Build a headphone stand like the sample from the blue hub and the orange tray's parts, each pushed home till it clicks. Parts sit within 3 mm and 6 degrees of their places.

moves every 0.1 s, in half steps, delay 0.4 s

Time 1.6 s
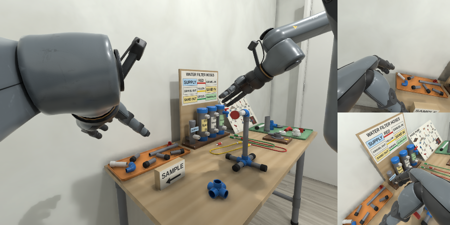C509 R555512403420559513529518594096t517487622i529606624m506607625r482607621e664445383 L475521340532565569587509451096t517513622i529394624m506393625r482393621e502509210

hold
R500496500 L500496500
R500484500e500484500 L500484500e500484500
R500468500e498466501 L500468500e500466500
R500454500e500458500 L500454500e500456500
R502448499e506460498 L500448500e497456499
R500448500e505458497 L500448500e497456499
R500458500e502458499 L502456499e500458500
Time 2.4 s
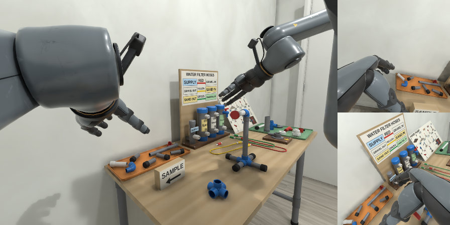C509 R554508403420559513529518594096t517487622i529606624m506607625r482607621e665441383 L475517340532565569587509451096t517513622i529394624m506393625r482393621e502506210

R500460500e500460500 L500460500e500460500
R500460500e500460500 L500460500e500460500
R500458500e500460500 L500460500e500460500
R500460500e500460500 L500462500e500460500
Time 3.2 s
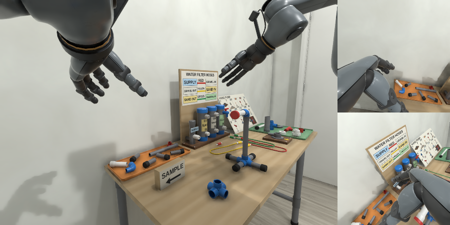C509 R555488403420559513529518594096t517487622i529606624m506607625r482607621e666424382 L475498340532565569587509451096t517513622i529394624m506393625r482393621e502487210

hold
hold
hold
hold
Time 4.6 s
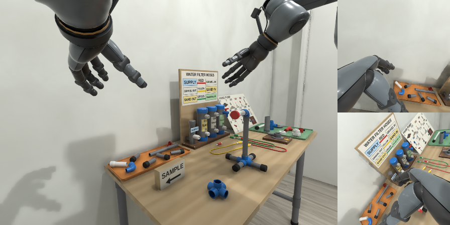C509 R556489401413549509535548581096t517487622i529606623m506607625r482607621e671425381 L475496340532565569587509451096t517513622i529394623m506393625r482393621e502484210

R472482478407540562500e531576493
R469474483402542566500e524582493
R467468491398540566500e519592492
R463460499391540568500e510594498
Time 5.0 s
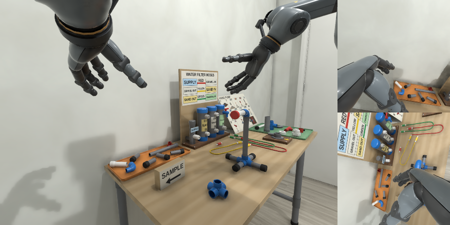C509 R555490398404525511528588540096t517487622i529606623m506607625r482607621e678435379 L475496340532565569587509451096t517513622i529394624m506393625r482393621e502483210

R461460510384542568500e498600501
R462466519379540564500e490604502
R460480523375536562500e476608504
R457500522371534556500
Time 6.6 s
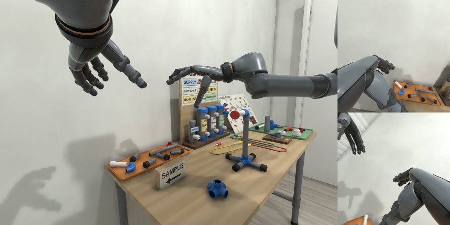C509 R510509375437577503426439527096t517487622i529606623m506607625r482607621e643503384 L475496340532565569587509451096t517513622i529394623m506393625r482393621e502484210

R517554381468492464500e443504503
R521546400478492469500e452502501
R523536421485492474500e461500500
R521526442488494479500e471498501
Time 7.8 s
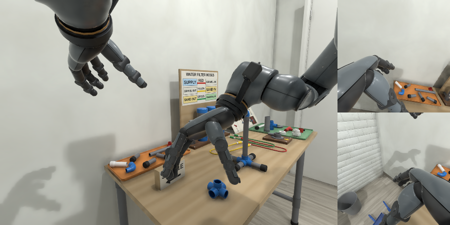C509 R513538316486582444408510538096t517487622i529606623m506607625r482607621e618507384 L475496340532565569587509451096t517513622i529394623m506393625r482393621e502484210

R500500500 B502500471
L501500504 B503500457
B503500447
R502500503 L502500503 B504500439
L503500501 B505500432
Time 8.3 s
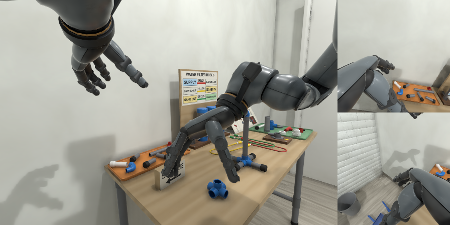C509 R514538319484582445410510542096t517487622i529606623m506607625r482607621e621507384 L476495344535565568585509448096t517513622i529394624m506393625r482393621e499484213

B505500427
B505500424
B505500423
B505500426
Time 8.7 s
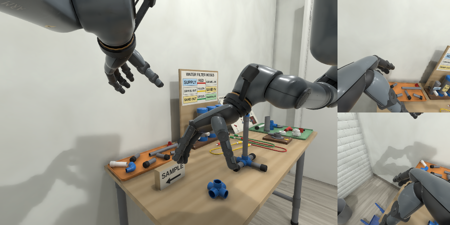C509 R521538336473582450420510559096t517487622i529606623m506607625r482607621e637507378 L490496368548565559572509432096t517513622i529394623m506393625r482393621e486484232

B504500430
B504500437
B504500446
B503500458
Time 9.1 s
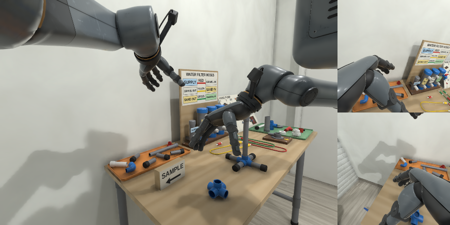C509 R531538350463582456434510574096t517487622i529606623m506607625r482607621e655507366 L507496388559565548557509418096t517513622i529394624m506393625r482393621e475484259

B502500470
B501500483
R496500498 L497498495
hold
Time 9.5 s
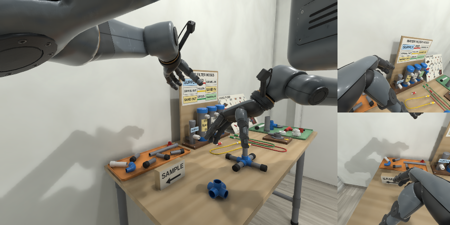C509 R542538360456582463447510584096t517487622i529606623m506607625r482607621e667507355 L524496402566565538543509410096t517513622i529394623m506393625r482393621e471484280

L497500499
hold
hold
hold
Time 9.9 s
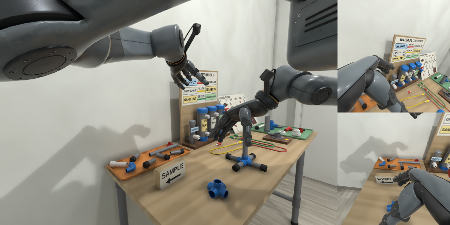C509 R544538362455582464450510586096t517487622i529606623m506607625r482607621e668507353 L527495403567565536540509409096t517513622i529394624m506393625r482393621e471484283

R502498499
hold
R500500500
hold
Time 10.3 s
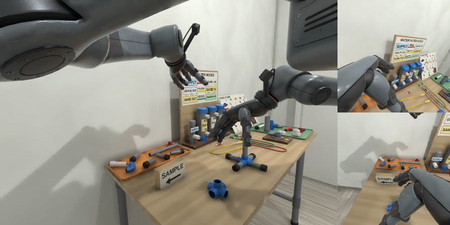C509 R544538362455582464450510586096t517487622i529606623m506607625r482607621e668507353 L527496404567565536540509409096t517513622i529394623m506393625r482393621e471484283

hold
L503498501499500496500
L507492503499498488500
L512488506499496481500e497500507
L517482507498496472500e496498508
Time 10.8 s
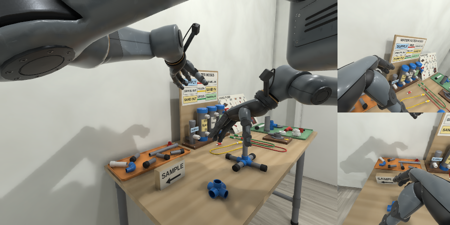C509 R544538362455582464450510586096t517487622i529606623m506607625r482607621e668507353 L527496404567565536540509409096t517513622i529394623m506393625r482393621e471484283

L520476511497494463500e496500512
L521470512495492455500e496502512
L522466514492490447500e497504514
L520460518491490438500e497506517
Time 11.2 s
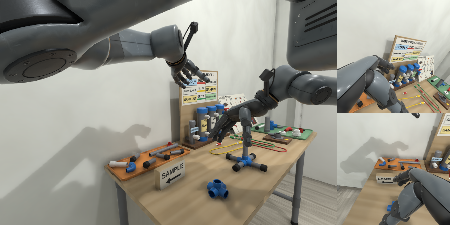C509 R544538361455582464450510586096t517487622i529606623m506607625r482607621e668507353 L530493405575555536543502410096t517513622i529394623m506393625r482393621e471484284

L516456520488488430500e495504518
L512454524484488424500e495504521
L504454527481488416500e496504522
L494456531476486409500e494504523
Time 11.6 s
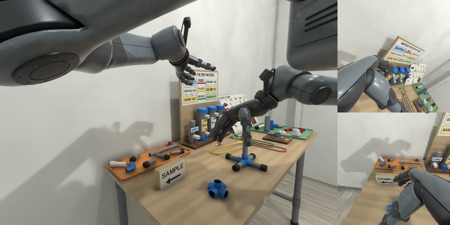C509 R544538361455582464450510586096t517487622i529606623m506607625r482607621e668507353 L535484408588525540545478413096t517513622i529394623m506393625r482393621e470485287

L483460536474484406500e495504525
L474466540470484401500e495504528
L465478544466484395500e495502528
L457492547464484391500
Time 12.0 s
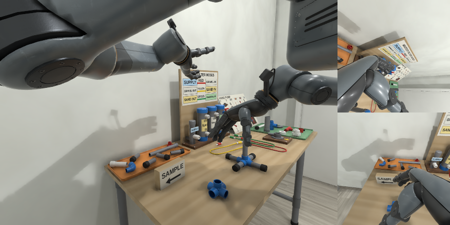C509 R544538361455582464450510586096t517487622i529606623m506607625r482607621e668507353 L536473414584477549527441424096t517513622i529394623m506393625r482393621e469485292

L449508550460482389500
L445524550458480388500
L443540547457478386500e492492530
L443554544459476385500e492490530
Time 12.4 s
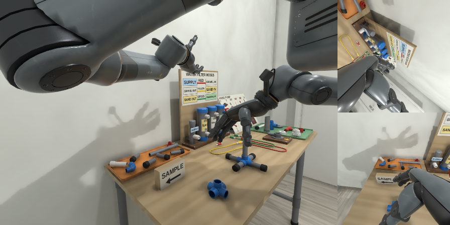C509 R544538362455582464450510586096t517487622i529606623m506607625r482607621e668507353 L527466425542441568478420444096t517513622i529394623m506393625r482393621e468487299

L444568542460472386500e492490530
L446582535458470388500e493490532
L451592527461466391500e492488530
L453598520464460391500e494488531
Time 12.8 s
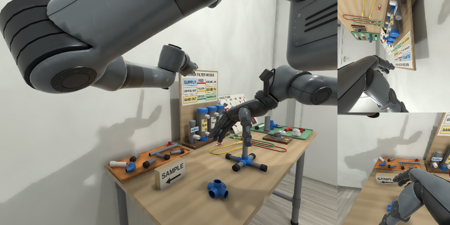C509 R544538361455582464450510586096t517487622i529606623m506607625r482607621e668507353 L513475436482458589425448459096t517513622i529394623m506393625r482393621e467486305

L458600512465454397500e495488528
L461602503469450402500e495486528
L465598492472446410500e494486526
L466596487475442418500e495488525
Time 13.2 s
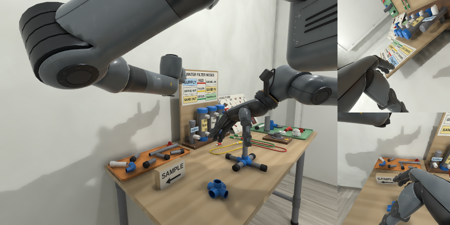C509 R544538362455582464450510586096t517487622i529606623m506607625r482607621e668507353 L500496443447518583416504445096t517513622i529394623m506393625r482393621e466485312

L467590481477440426500e497488524
L468584476482438432500e498488521
L469578473483436441500e498488521
L469570470486436449500e498488521
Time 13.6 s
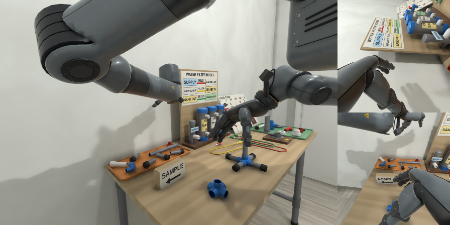C509 R544538361455582464450510586096t517487622i529606623m506607625r482607621e668507353 L492520441450571550460532414096t517513622i529394623m506393625r482393621e465482318

L471562469488438458500e498490518
L472554466490440465500e499490516
L472546466492444471500e497488514
L473540468492450479500e497488514
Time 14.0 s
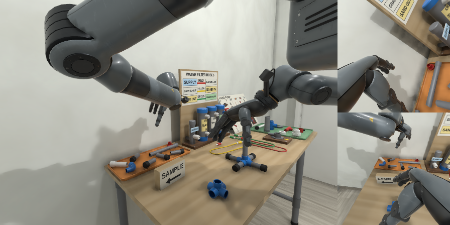C509 R544538362455582464450510586096t517487622i529606623m506607625r482607621e668507353 L486539435473594519519525405096t517513622i529394623m506393625r482393621e465480322

L477534470493454483500e499494513
L479526473495460486500e501496512
L482522474496466491500e500496507
L484516480497472495500e500496507
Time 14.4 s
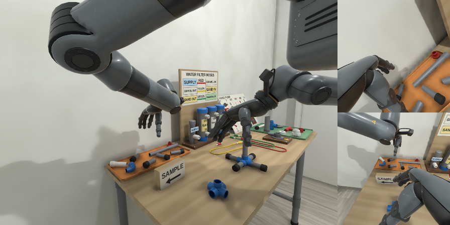C509 R544538361455582464450510586096t517487622i529606623m506607625r482607621e668507353 L480550427490599504561509421096t517513622i529394623m506393625r482393621e464478325

L489512484498478497500e500498507
L493508490498486497500e499498503
Le501498504
hold
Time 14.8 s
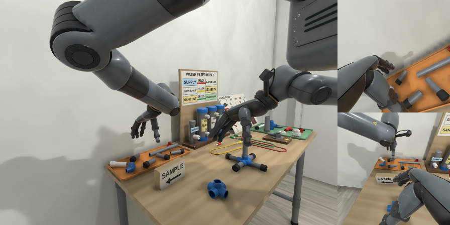C509 R544538362455582464450510586096t517487622i529606623m506607625r482607621e668507353 L476555421498600500580502441096t517513622i529394623m506393625r482393621e464477327

hold
hold
hold
hold
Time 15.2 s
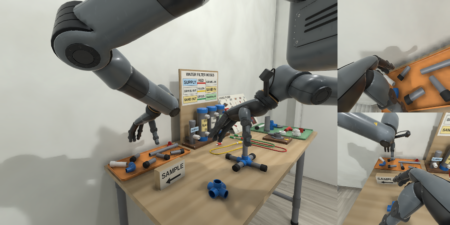C509 R544538362455582464450510586096t517487622i529606623m506607625r482607621e668507353 L475556420499600499584500446096t517513622i529394623m506393625r482393621e464476327

Lr501516502
Lr504543493
Lr505562466
Lr503548448
Lr501522455
hold
Lr500500493
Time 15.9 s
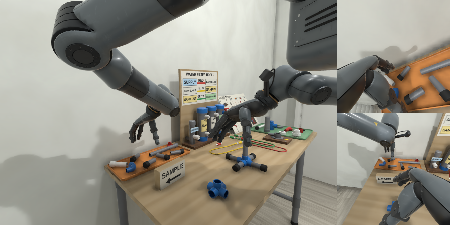C509 R544538362455582464450510586096t517487622i529606623m506607625r482607621e668507353 L475556420499600499584500446096t517513622i529394623m506393625r485424619e464476327

Lr500500498
Rm500496500
Rm500476498r501484502
Rm500450481r504457493
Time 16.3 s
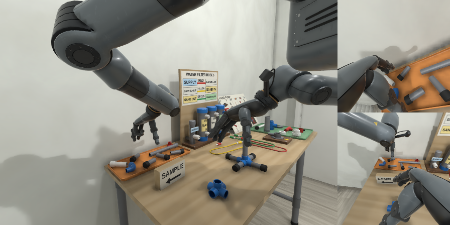C509 R544538362455582464450510586096t517487622i529606623m506607625r482607621e668507353 L475556420499600499584500446096t517513622i529394623m506393625r487460568e464476327

Ri500499500m500445457r505438466
Rm500465457r503452448
Rm500487473r501478456
Rm500497492
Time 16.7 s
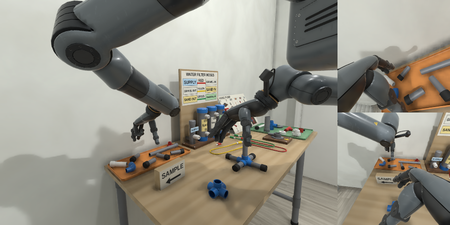C509 R544538362455582464450510586089t517487622i529606623m506580621r484588622e668507353 L475556420499600499584500446096t517513622i529394623m506393625r487460567e464476327

Rm500498495r500500492
Rt500501500i500496501 Lt500498501i500501501m500502500
R501504502t500507502i499488502m500500497 L500502500t500493502i499507501m500507500
R503512505t500512502i498484501 L502506499t500489502i499511501m500512500
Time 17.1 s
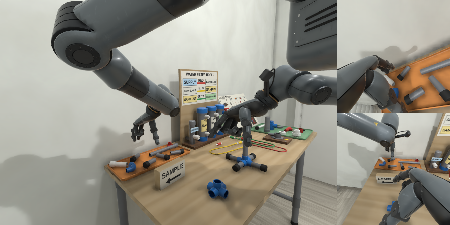C509 R544538362455582464450510586071t517487622i529605624m506544579r487540570e668507353 L475556420499600499584500446096t517513622i529394623m506393625r487460567e464476327

R504518509t500514501i499487500 L503510501t500490501i499514501m500512500
R504520509i499489500 L503510501t500488500i499512500m500512500
R505528514t500506500i499488500 L503510501t500490500i499511500m500512500
R507536517i499488500 L503510501t500490500i499511500m500512500
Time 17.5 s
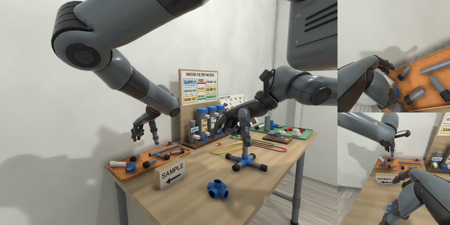C509 R544539362455582464450510586060t517492623i528594625m506544575r487540567e668507353 L475557420499600499584500446090t517507624i528401625m506400625r487460567e464477327

R506544520t500502498i499490500 L503512501t500488500i499511500m500512500
R508546521t500508499 L504516502t500490500i499512500m500512500
R509548523t500511500 L504520502502500499500t500490500i500505500m500505500
R508550526t500511500e502500499 L503520501t500492500i500505500m500505500
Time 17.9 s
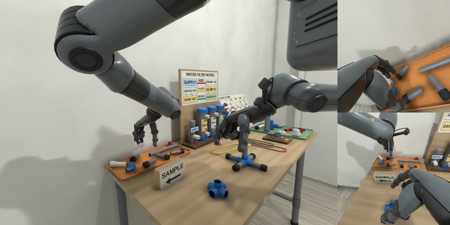C509 R545545365455582464449510586041t517504624i526578625m506544575r487540567e669508352 L475559420499600499584500446061t517493624i527416625m506415625r487460567e465478328

R507550524t500501500i500497499e498500501 L504518499t500494499i500505499m500504499r500500499
R508546521t501514498i499484496m500500498r500500498 L506518501t500501500i500502500m500501500
R506544520t500502500i500501500m500499500r500500501 L504516502t500498500i500502500m500501500
R506542520t499504500i500505501m500500501r500500501 L503512501t501483496i499507498m500507498r500500498
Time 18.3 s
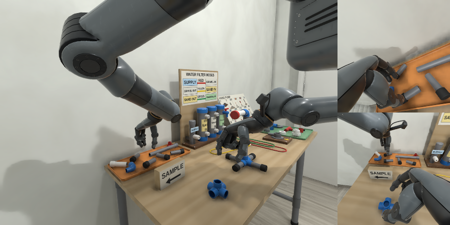C509 R547556370455582464449510586028t517513624i526573625m506544575r487540567e670508351 L476563420500600499584500446039t517481624i526426625m506425625r487460567e466481328

R507534517t499499501m500500501r500500501 L503510501t500498500i500501500m500501500r500500501
R505526511 L502510499i500497500r500500501
R504520509 L503508501
R503516508 L503508501
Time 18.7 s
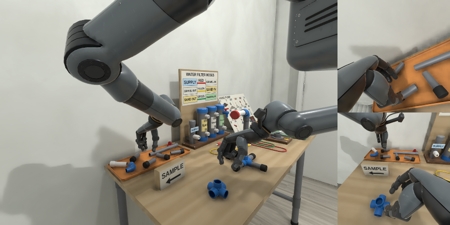C509 R548566375455582464449510586021t517519623i526570624m506543575r487540567e669509350 L477566421500600499584500446029t517476623i526431624m506429624r487460566e467483329

R501510504 L501506502
hold
R500500500
hold
